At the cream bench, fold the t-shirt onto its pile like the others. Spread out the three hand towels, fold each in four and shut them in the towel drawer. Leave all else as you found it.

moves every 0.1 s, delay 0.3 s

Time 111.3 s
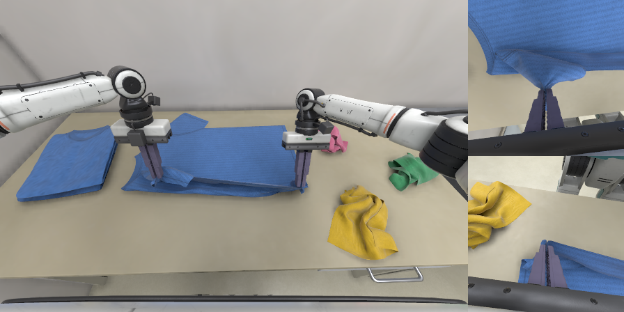C550 R551627323501584445400500498004e588552298 L438612322500596471600501502004e387541287 E500550

R501511480492500499500 L501519467492500499500e493507493
R501510484491500499500 L501517473492499499500
R501507490492500500500 L500512483493499500500
R500503500496500500500 L500506499495500500500
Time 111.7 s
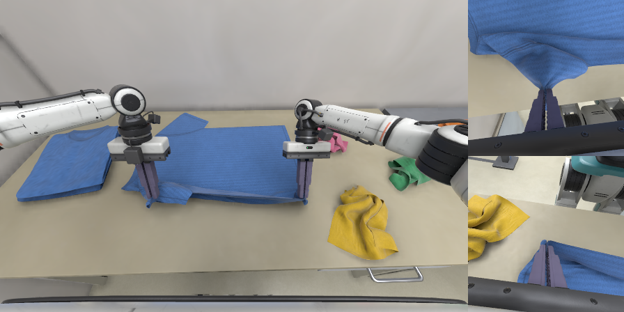C550 R552630313502574433400500498004e588555297 L439619305500591458600500502004e384544284 E500550

R500500509499500500500 L500499515497501500500
R500498518 L499495529498500500500
R500498523 L499495537
R499498522502500500500 L499497538
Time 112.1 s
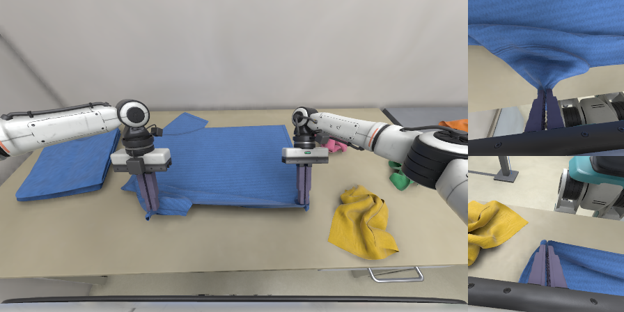C550 R552631314502570429400500498004e583558299 L439621305501588452600500502004e386546286 E500550

R499500520504500500500 L500499536
R500503518506500499500 L500505533503500501500
R500506517508500499500 L499511531506500501500
R500508516509499500500 L499515530507501500500e515501507
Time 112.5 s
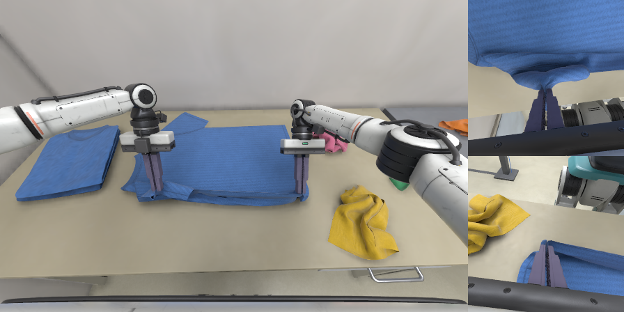C550 R552630323501572431400500498004e572558302 L438619321501587451600500502004e396546294 E500550

R500510516510500501500 L499517528507501500500e516502508
R500511516510500501500 L500519526508500501500e513504506
R500510515510500500500 L500521524510500500500
R500510515510500500500 L499523522511500500500
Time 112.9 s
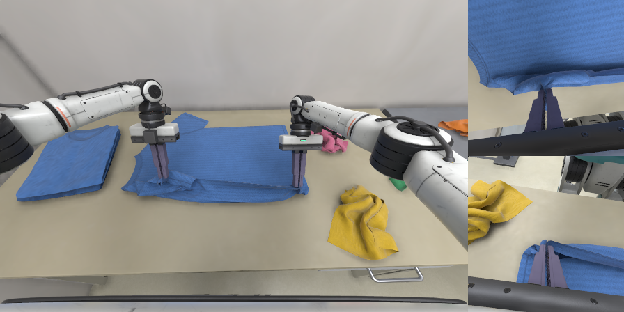C550 R552635331501582442400500498004e572557302 L438627336500591459600500502004e404548298 E500550

R500510514509500500500 L499523519511500500500
R500507509505500500500 L500515512507500500500
R500503503502500500500 L500505504
hold
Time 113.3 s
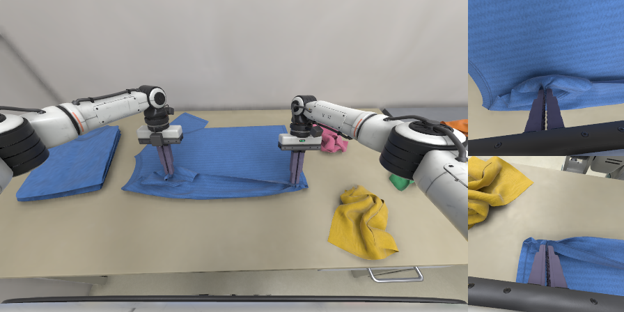C550 R552639337501589454400500498004e576556302 L438636345500596473600501502004e406551298 E500550

hold
hold
hold
R501499499501500500500 L500497499
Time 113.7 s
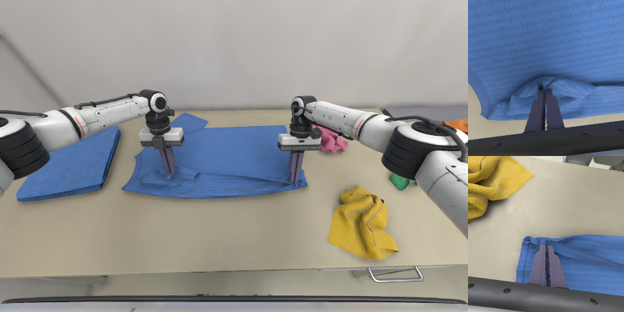C550 R552639338501589455400500498004e576556301 L438637345500597474600500502004e406552298 E500550

R501493496503500500500 L500482492
R500486492506500500500 L500467483501500500500
R500483489507500500500 L500463477
R500484487507500501500 L501468474500500500500e477482489
R500489486507500501500e529487488 L501476473
